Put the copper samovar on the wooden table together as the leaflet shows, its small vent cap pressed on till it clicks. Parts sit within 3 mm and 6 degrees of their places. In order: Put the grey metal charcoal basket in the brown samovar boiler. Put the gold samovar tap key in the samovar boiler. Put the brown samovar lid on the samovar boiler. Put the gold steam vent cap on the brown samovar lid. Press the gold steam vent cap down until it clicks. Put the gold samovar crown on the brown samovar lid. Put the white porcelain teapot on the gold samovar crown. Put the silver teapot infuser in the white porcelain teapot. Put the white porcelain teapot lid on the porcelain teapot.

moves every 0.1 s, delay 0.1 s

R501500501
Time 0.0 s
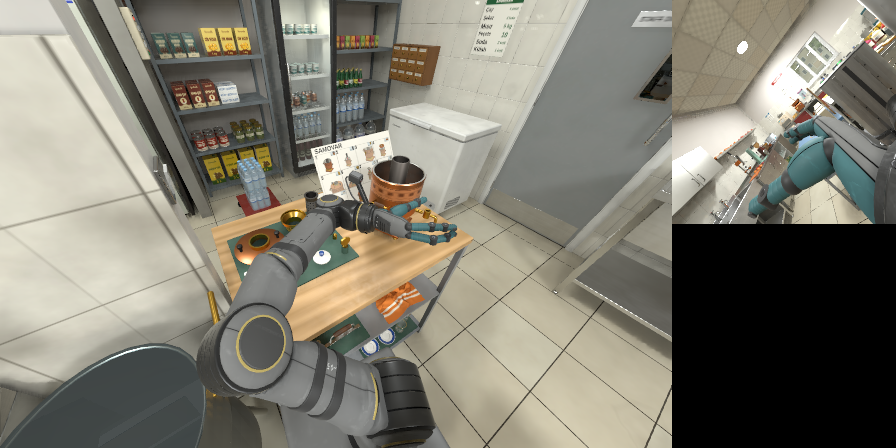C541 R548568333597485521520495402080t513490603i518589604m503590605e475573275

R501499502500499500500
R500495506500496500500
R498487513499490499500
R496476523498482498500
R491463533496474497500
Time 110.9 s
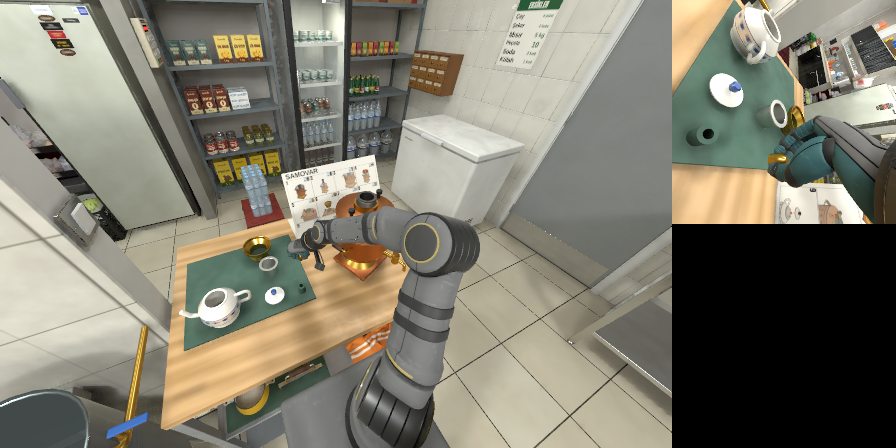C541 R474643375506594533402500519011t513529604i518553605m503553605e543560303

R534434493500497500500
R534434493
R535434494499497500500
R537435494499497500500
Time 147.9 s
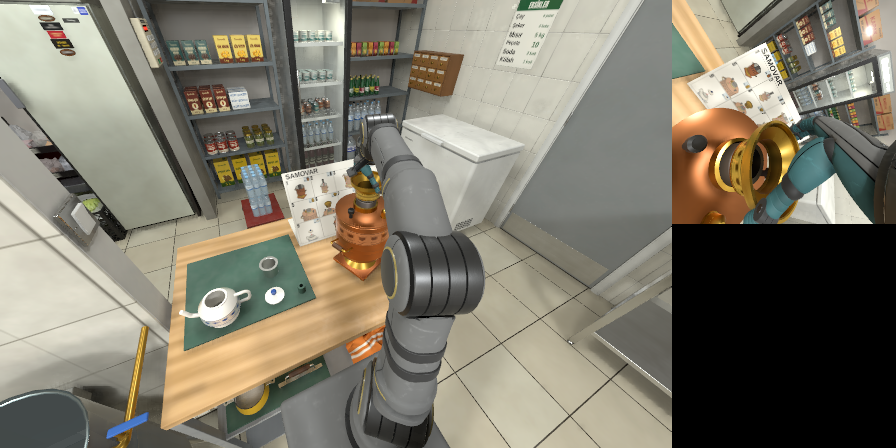C541 R524587394529595512462500593080t513479598i518593602m504592605e527552288

R500511501
R500512500500500501500
R500513500
R500512500
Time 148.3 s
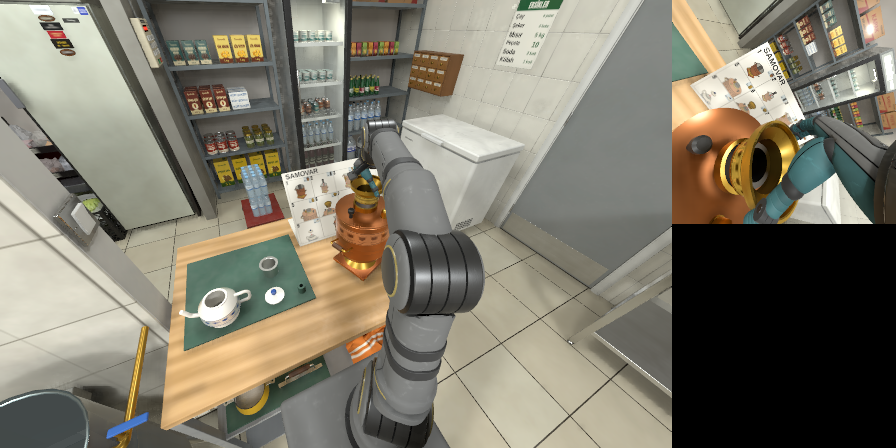C541 R524590394528595512462500593080t513479598i518593602m504592605e527552287

R500510500
hold
hold
hold
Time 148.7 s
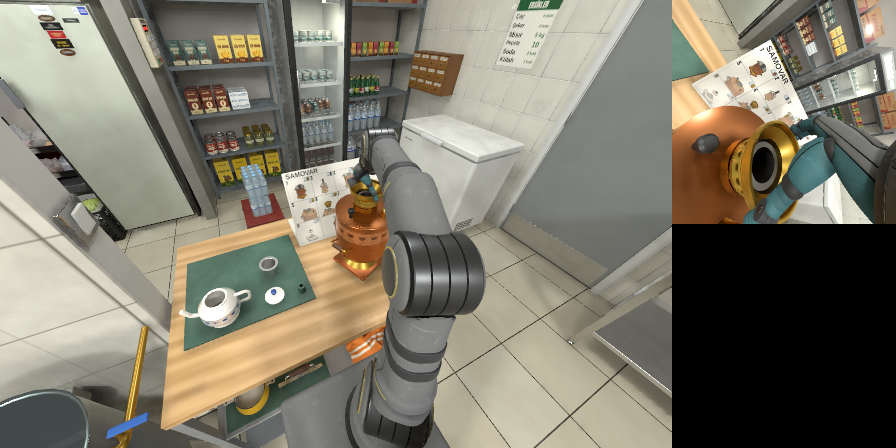C541 R524593394528595512462499593080t513479598i518593602m504592605e527552287

hold
R500501501t500505502i499494502m501494501
Rt501500500i500500501m500500501
Rt500499499i500501499m500501499
Rt497498499i500500499m500501499
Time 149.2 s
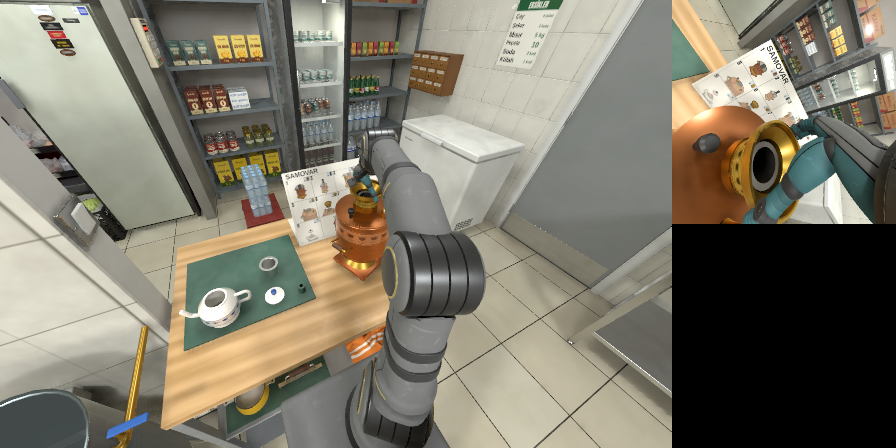C541 R524593394528595512462499593080t514479598i518597601m504594605e527552287

Rt497498498i500500499m500501498
Rt498497498i500501499m500502498
Rt500493494i500509494m500510492
Rt500491490i500514490m500517486
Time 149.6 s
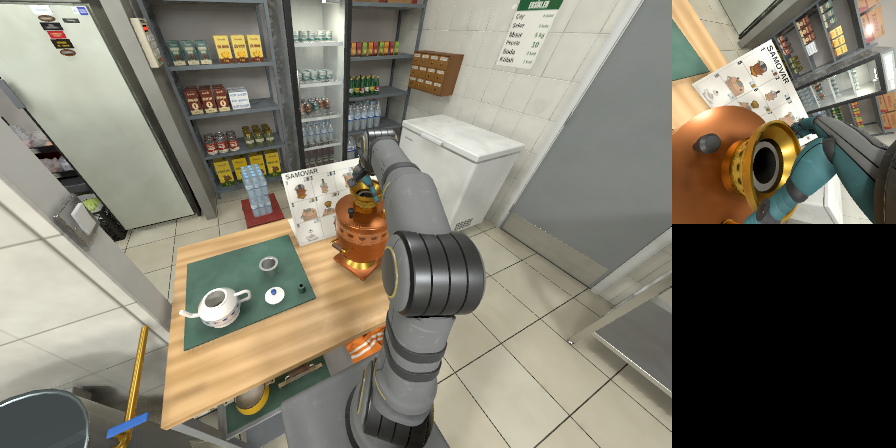C541 R524594394528595512462499593080t512475596i518597599m504596602e527552287

Rt501494493i500511491m500514489
Ri500506495m500507494
Rt501499499
hold
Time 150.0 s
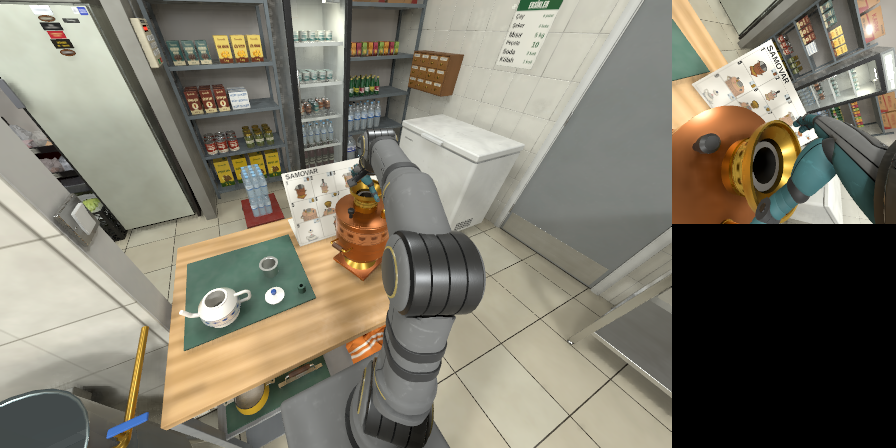C541 R524594394528595512462500593080t513468589i518610590m503611590e527552287

R500496500
R500490500
R498483499
R493478497t499500500
R489478495
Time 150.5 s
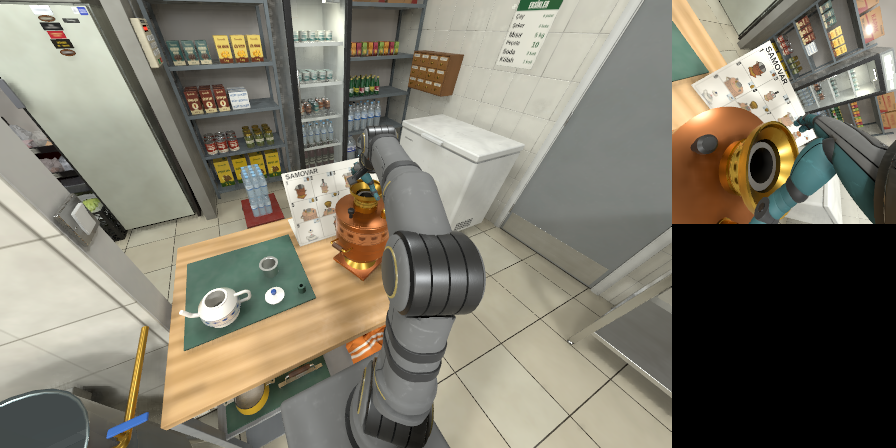C541 R523591394528595512462499593080t513468589i518610590m503611590e527552287

R487484494
R489491495
R493496497
hold
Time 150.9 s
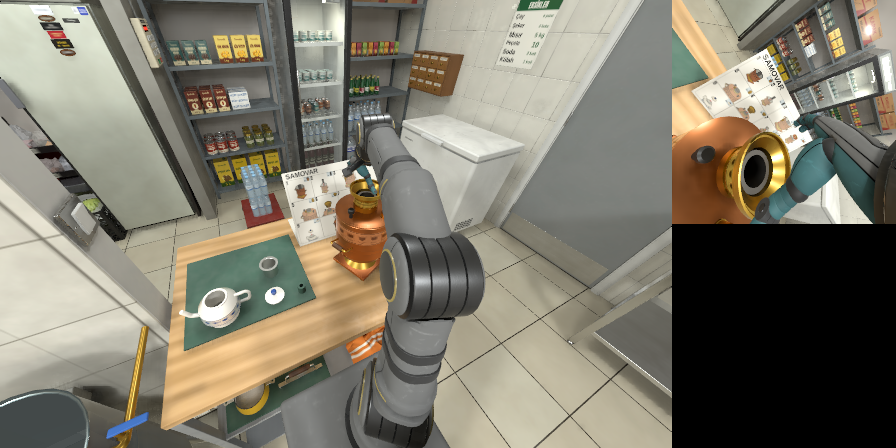C541 R520586392528595512462499593080t513468589i518610590m503611590e526551286

hold
hold
hold
R496500498500498500500t500505505i500494505m500494505
R491500496499495501500t500510509i500489509m500489509
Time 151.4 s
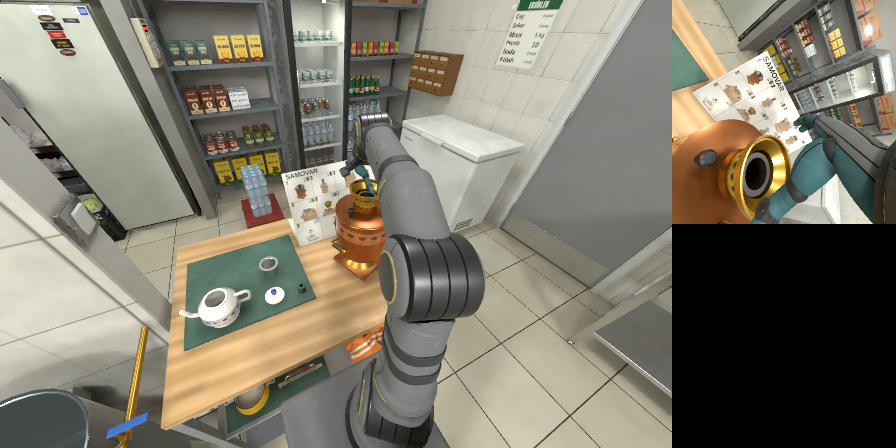C541 R519585392528595512462500592080t513469590i518609591m503610591e526551286

R481502490499490503500t500511509i500488509m500488509
R472504485498485505500t500509506i500487508m500488508
R464507481497481506500i500487507m500488507
R459510478497478507500t500504502i500488506m500488505
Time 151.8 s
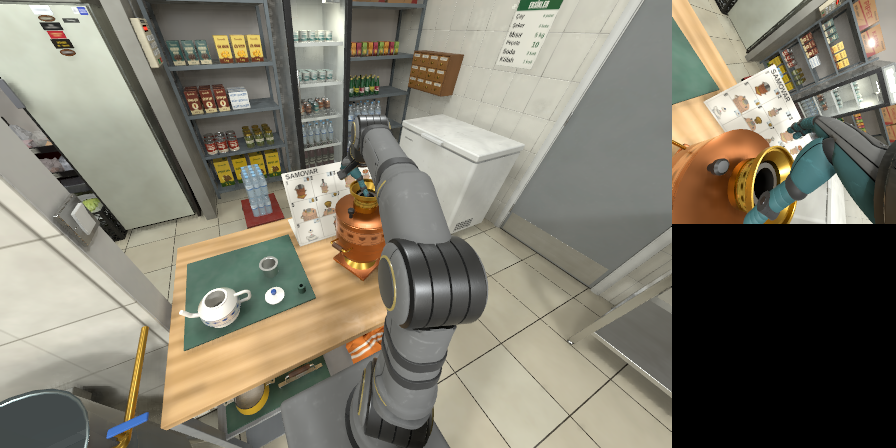C541 R512587388522597514450499587080t513481599i518593602m503595603e525551283

R457513477496476508500t500505503i500489504m500488503
R456515477496475508500t500506503i500490502m500489501
R455516477496475508500t500508503i500490500m500488500
R455517477496475508500t500511503i500489500m500488500
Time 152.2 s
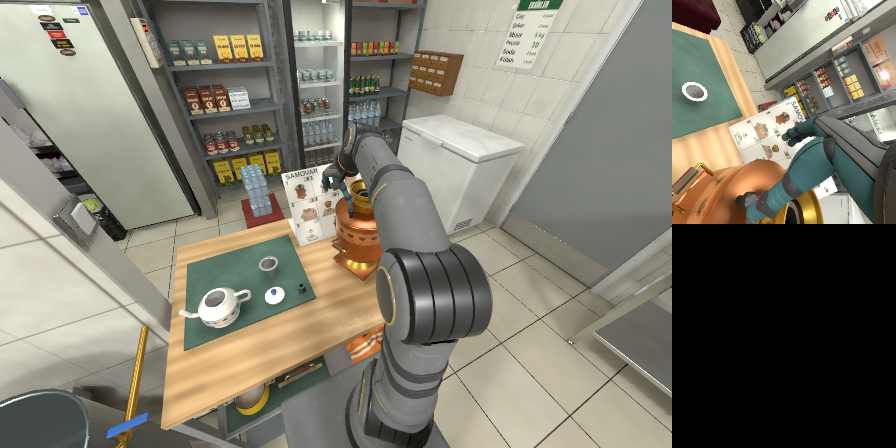C541 R498591381511598514430498571079t512488602i518579606m504580605e524550280

R455518477496475509500t500511502i500489500m500488500
R456519477496475509500t500509501i500488500m500488500
R457520477496475509500t500510500i500489500m500488500
R456521477496475508500t500512500i500495500m500495500
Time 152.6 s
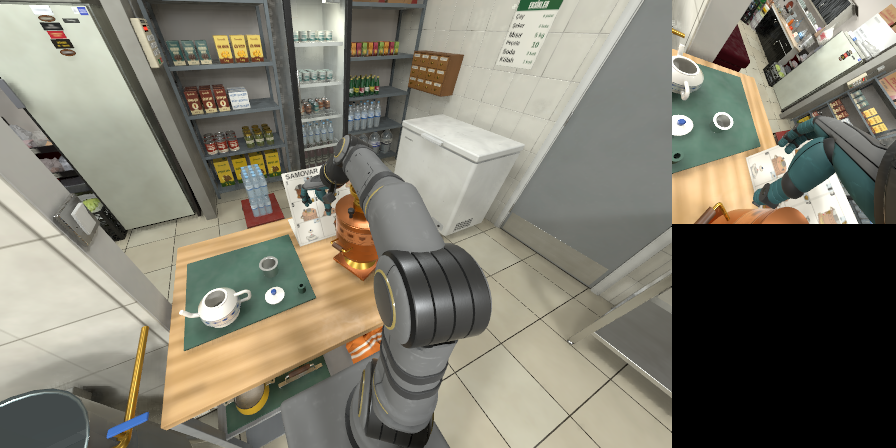C541 R484597373499599512414493551052t513500604i518565606m504565605e524550280

R456521477497475508500t500512500i500494500m500495500
R456521477496475508500t500512500
R456521478496475508500i500499500m500499500
R456521478496476508500i500495499m500497499e503505523
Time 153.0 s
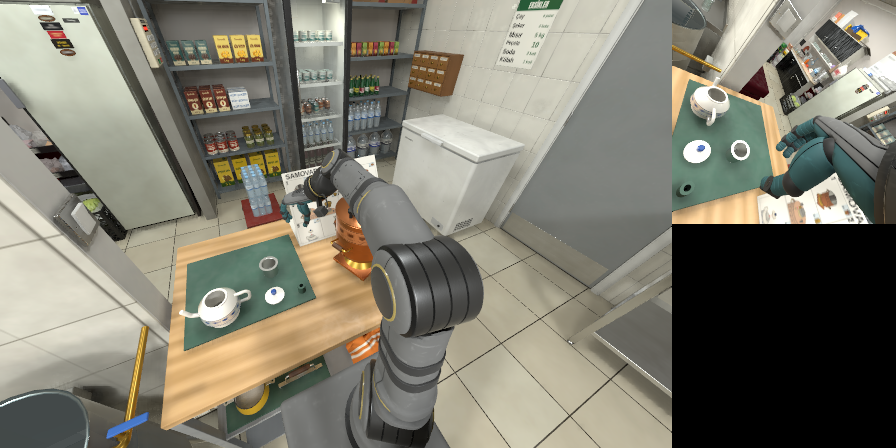C541 R470603366489599506404488527033t513514604i518560606m504560605e523551285

R456521478496475508500t500501500i500499500m500499500
R456520478497476508500t500501500
R456520478497475509500t501508499i500497499m500498500
R455520477496475509500t500502500i500501500m500501500
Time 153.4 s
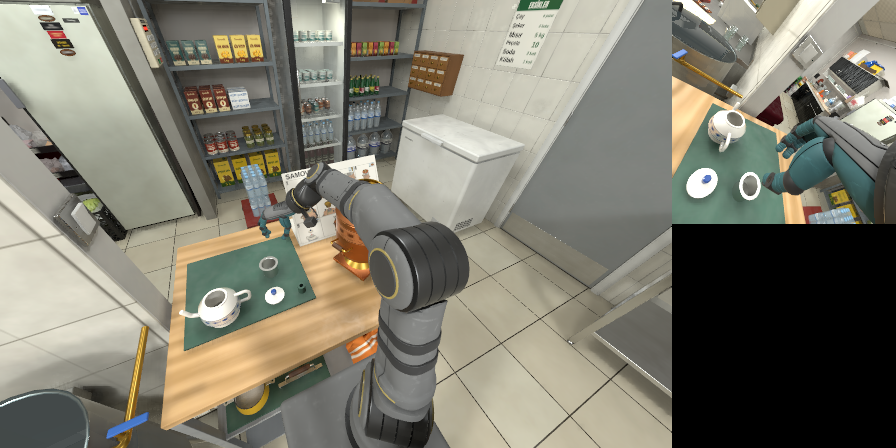C541 R456610358480598499402480502029t513517604i518558605m504559605e524553293

R456521477496475509500t500503500i500499500m500499500
R456521478496475508500t500499500i500503500m500501500
R456521478497476508500i500502500
R456521478497475508500
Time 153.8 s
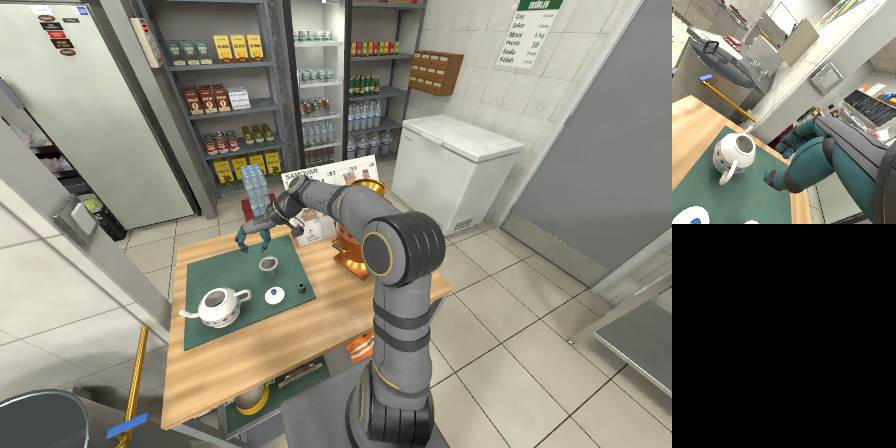C541 R442616351474596488407472477027t513519604i518559605m504559605e523559304

R455521478496476508500
R456521479496475508500
R456522479496476508500
R456522479497475508500
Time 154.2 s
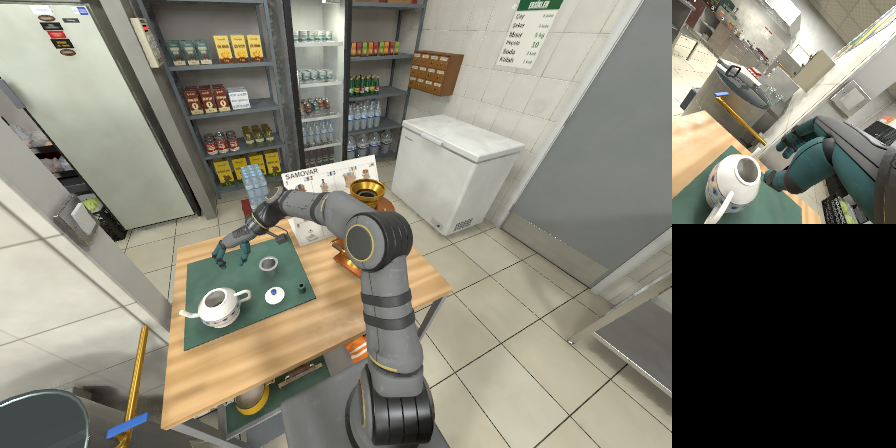C541 R428622344470593477419463455028t513519604i518560605m504559605e516568316

R457523479497476508500
R458523480497476508500
R464525482497477508500
R470527485497479507500
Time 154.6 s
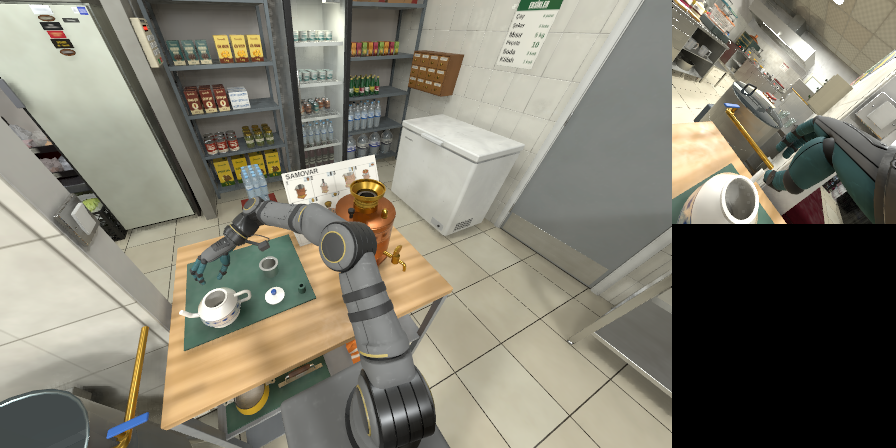C541 R415629337470589466436455437028t513519604i518560605m504559605e504583324

R481530490497483506500
R490531495498488504500
R497528498499493503500
R500521500
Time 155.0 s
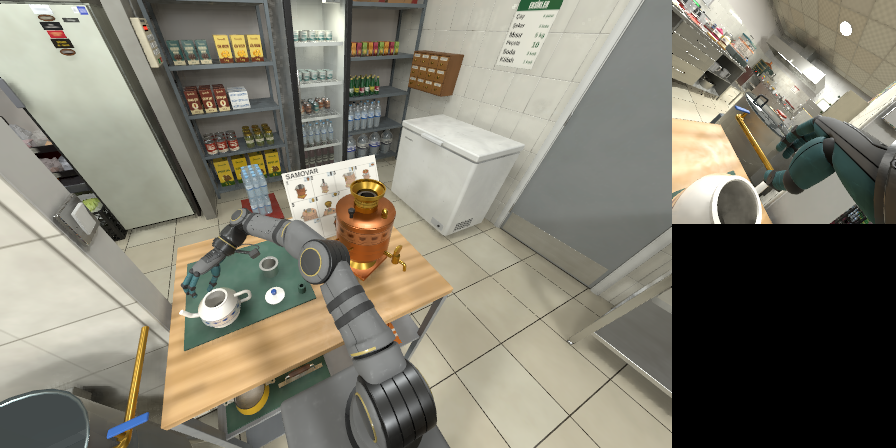C541 R410638334472587459450450429028t513519604i518560605m504559605e495596326

R501513500
hold
hold
hold
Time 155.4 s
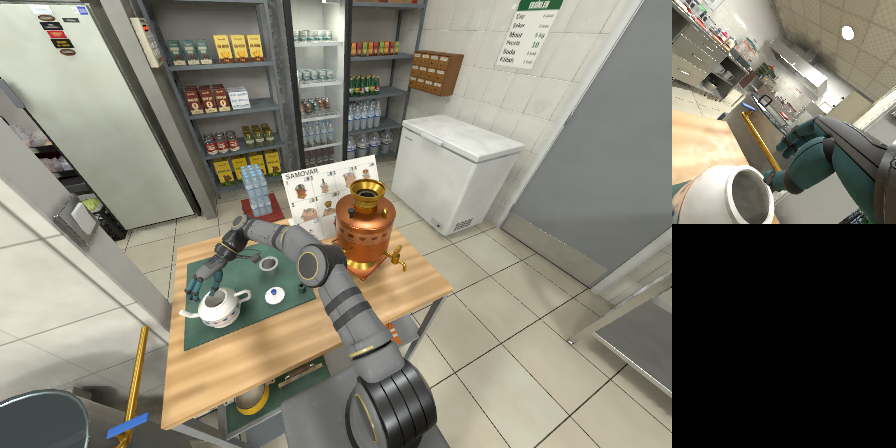C541 R410642334471587459451450429028t513519604i518560605m504559605e494598326

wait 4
R501499500
hold
hold
R500504498
R498510496
R496517494
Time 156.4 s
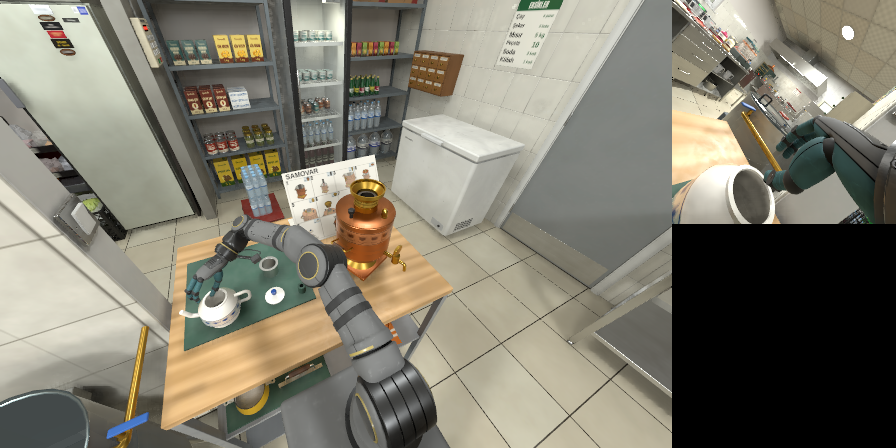C541 R410643334471587459451450429028t513519604i518560605m504559605e494598326

R495522492
R495524492
R496523493
R497520495
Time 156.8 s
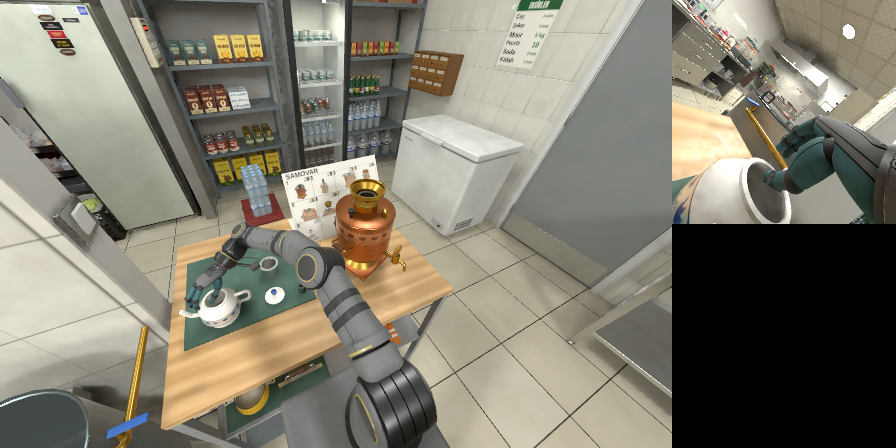C541 R409650331471587459451450429028t513519604i518560605m504559605e493601327

R498516497
R499510498
hold
hold
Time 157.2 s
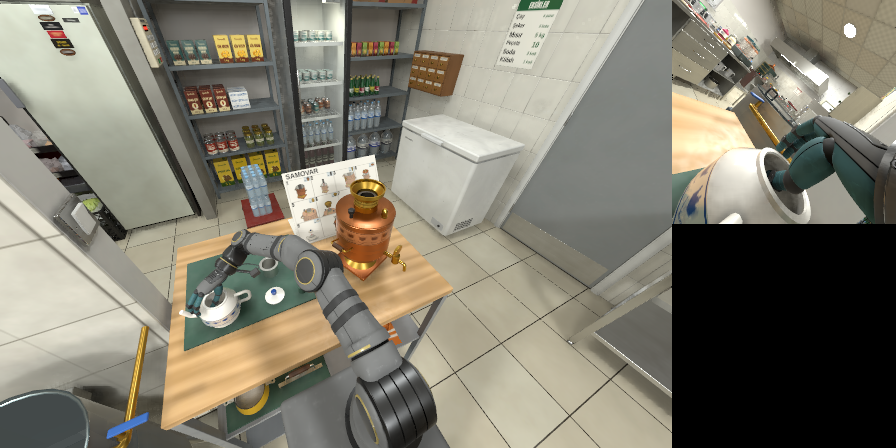C541 R408654330471587459451450429028t513519604i518560605m504559605e492603327

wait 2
Rt500504500i500496500m500495500
hold
Rt500504500i500496500m500495500
Rt500503500i500496500m500495500
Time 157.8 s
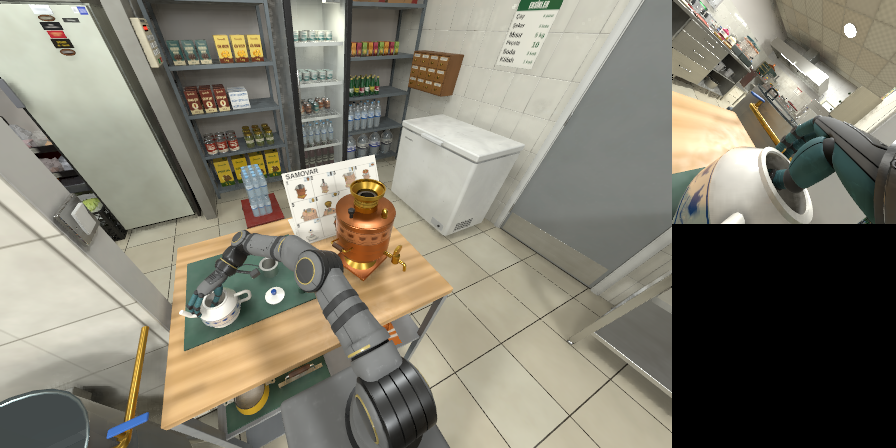C541 R408654330471587459451450429023t513521604i518557605m504556605e492603327

Rt500503500i500496500m500495500
Rt500503500i500495500m500495500
Rt500503500i500495500m500495500
Rt500503500i500495500m500495500
